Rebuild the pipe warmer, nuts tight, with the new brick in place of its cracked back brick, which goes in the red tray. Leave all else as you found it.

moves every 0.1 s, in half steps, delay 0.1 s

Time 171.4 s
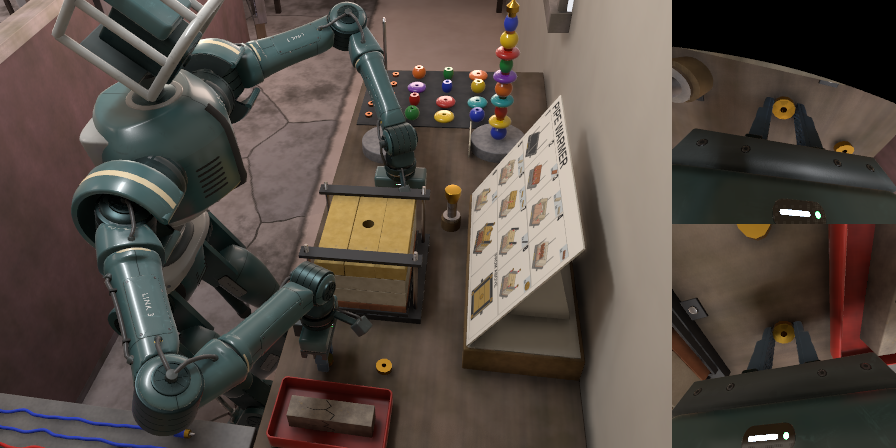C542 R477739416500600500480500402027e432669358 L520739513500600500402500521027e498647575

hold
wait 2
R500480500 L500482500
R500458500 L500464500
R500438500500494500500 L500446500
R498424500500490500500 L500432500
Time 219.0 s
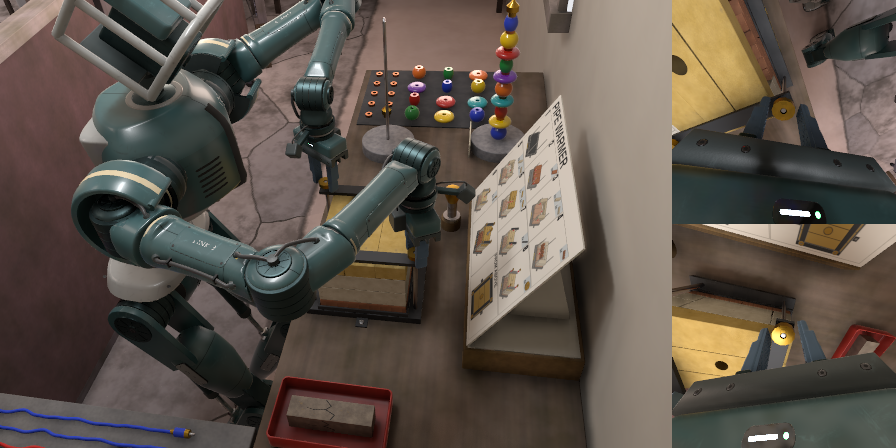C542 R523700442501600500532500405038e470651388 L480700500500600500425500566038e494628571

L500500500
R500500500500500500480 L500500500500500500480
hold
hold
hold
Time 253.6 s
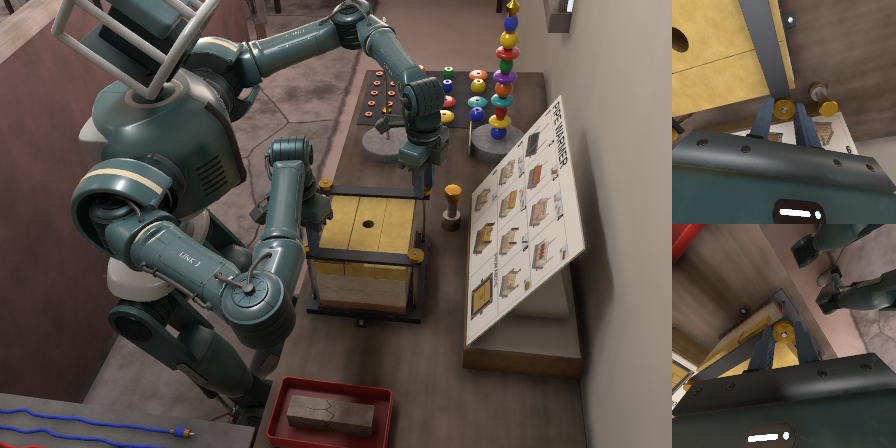C542 R472700453500600500423500563027e463652378 L530700488500600500563500578028e502639558

R502500500500578498500
R502500500500552500500
R502500500500540500500
R502500500500538500500
R502500500500536498500
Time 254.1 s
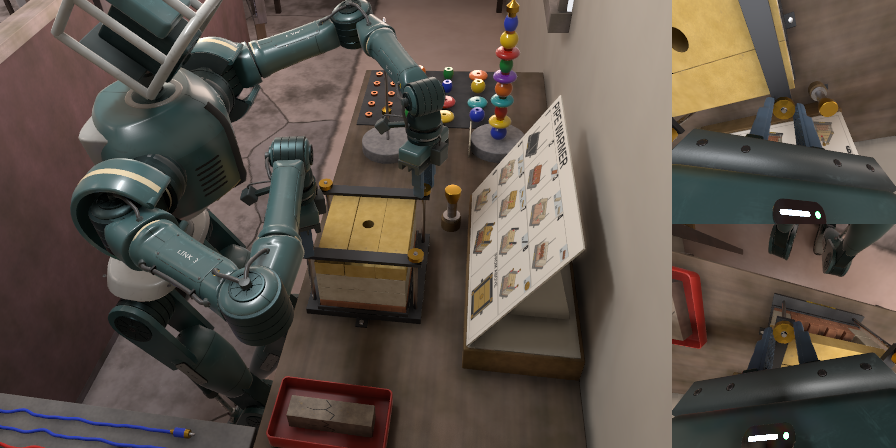C542 R472700453500600500477500597027e463650378 L530700488500600500563500578028e502639558

R502500500500536498500
R502500500498538500500
R502500500498538500500
R500500500500488500500 L500500500
hold
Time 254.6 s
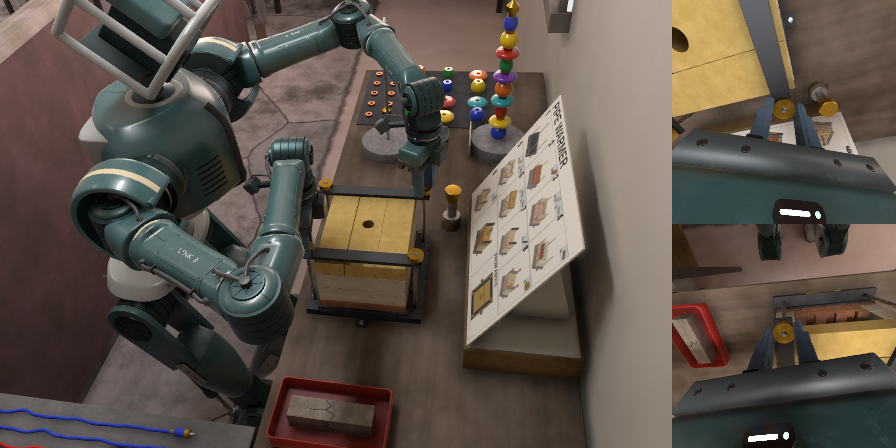C542 R472700453500600500509500600027e463650378 L530700488500600500563500578028e502639558

hold
hold
hold
R500500500500542500500 L500500500500544500500
R500500500500578500500 L500500500500582500500
R500500500500560500500 L500500500500562500500
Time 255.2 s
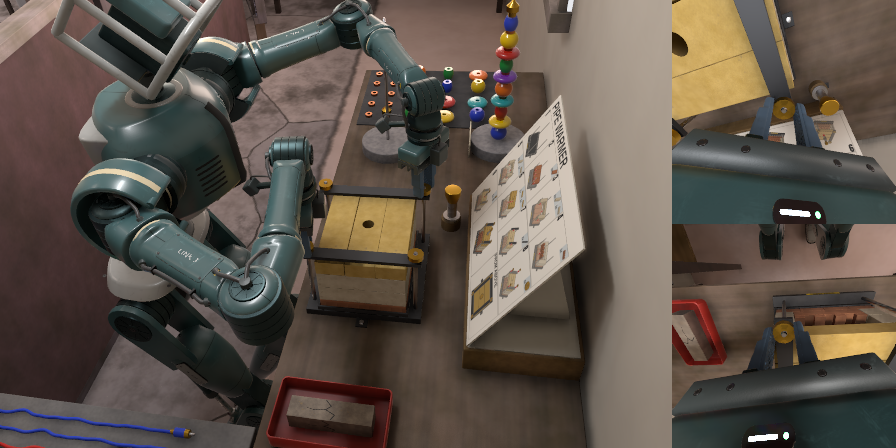C542 R472700453500600500510500599027e463650378 L530700488500600500572500570029e502639558

R500500500500526500500 L500500500500524500500
hold
hold
L500500500502546500500
L500500500502592500500
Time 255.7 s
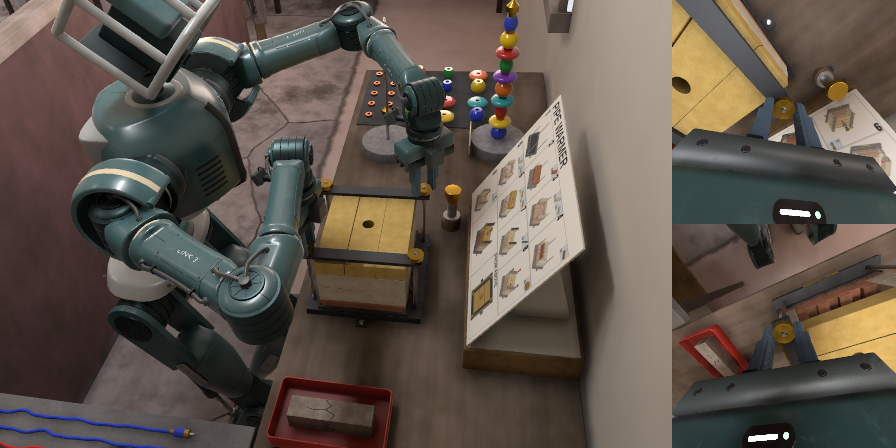C542 R472700453500600500536500593027e463650378 L530700488500600499588500547028e502640559

L500500500500608500500
R500500500500500500500 L500500500500500500500
hold
hold
hold
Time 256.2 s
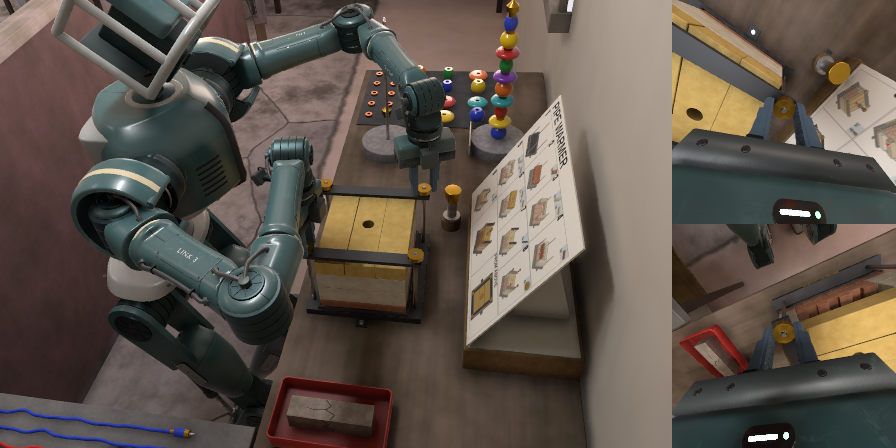C542 R472700453500600500536500593027e463650378 L530700488500600500598500517027e503641558

hold
hold
L500500500500546500500
L500500500500584500500
L500500500500564500500
L500500500500526500500
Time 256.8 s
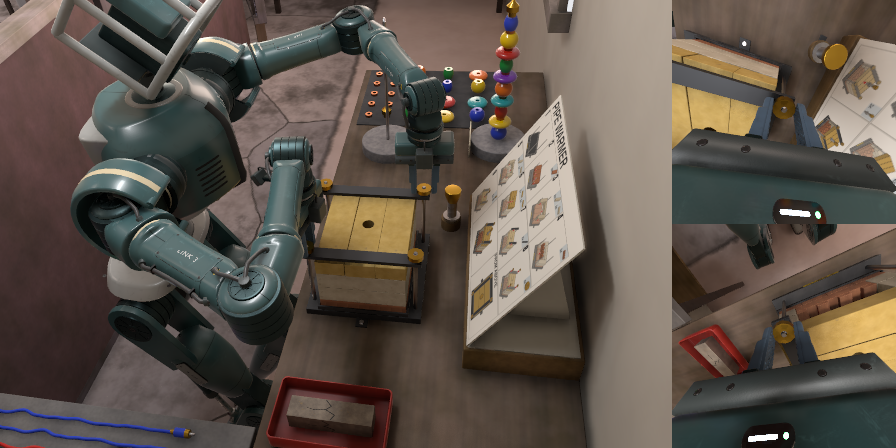C542 R472700453500600500536500593027e463650378 L530700488500600500598500482029e503642559

hold
hold
hold
L500500500500522500500
L500500500502538500500
L500500500502528500500
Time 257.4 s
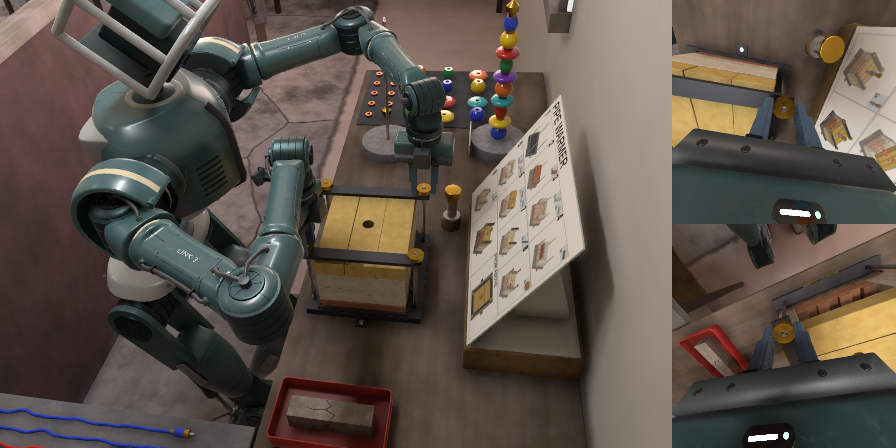C542 R472700453500600500536500593027e463650378 L530700488500600500596500471029e503643559

L500500500
hold
hold
L500500500500534500500
L500500500500562500500e498496502
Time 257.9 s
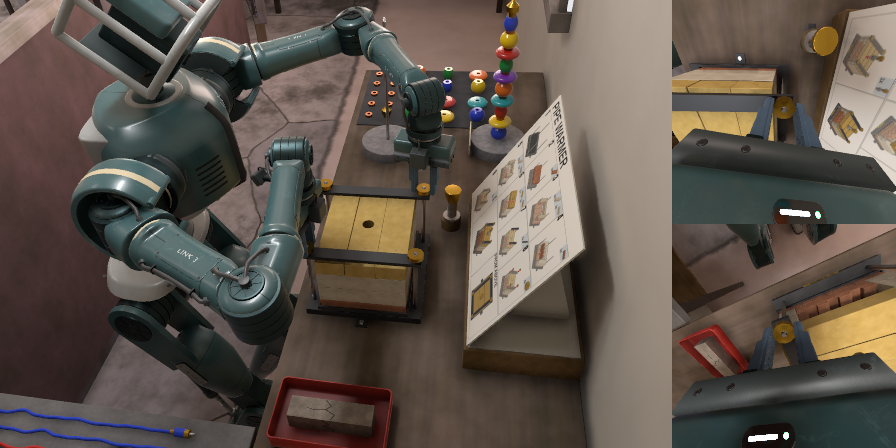C542 R472700453500600500536500593027e463650378 L530700488500600500592500460028e503643558

L500500500500544500500
hold
L500500500500508500500
hold
hold
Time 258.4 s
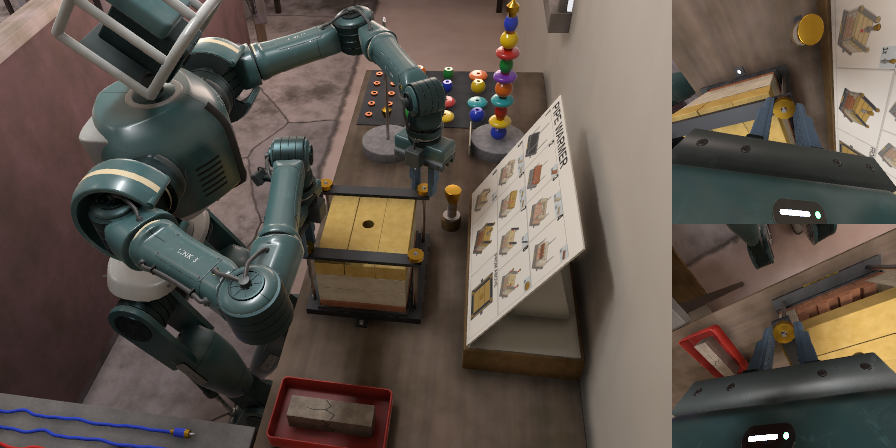C542 R472700453500600500536500593027e463650378 L530700488500600500577500436028e503642558

hold
hold
R500500500500500500513 L500500500500504500512
hold
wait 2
R500496500 L500496500
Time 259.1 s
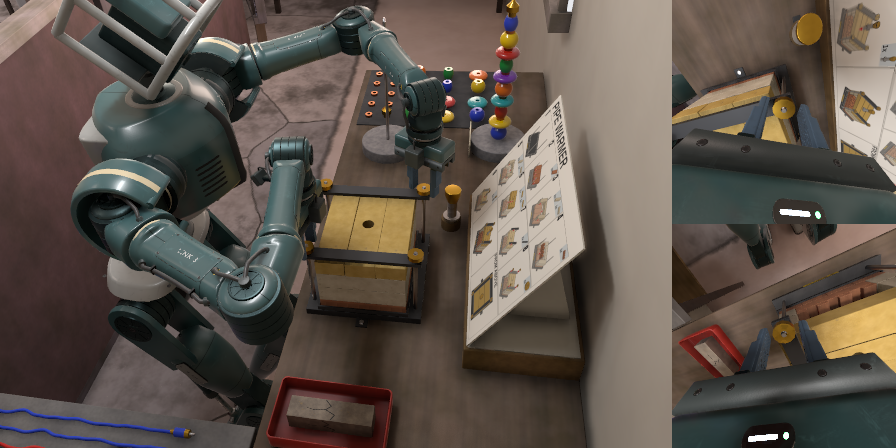C542 R472700453500600500536500593040e463650378 L530700488500600500576500435040e503642558

R500478500 L500480500
R499458496 L503464504500504500503
R499452486 L510460510500518500500
R502456469 L522466518500536500506
R503462444 L535480530500560500500
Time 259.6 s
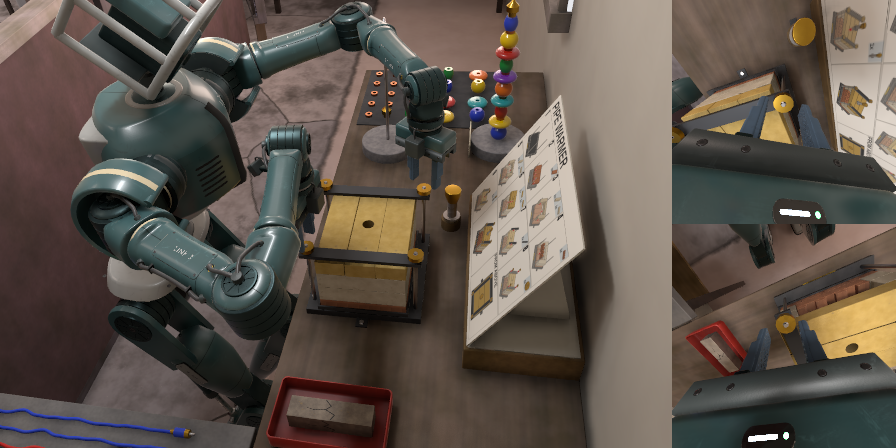C542 R472693451500600500536500593040e461646377 L531694489500600500571500430043e502640559

R502466422500500500503 L547492541500578500507
R502466410 L552500546500588500500
R503464403 L550508545502588500503
R504464401 L543520538502574500500
R504466407 L532532528500556500500
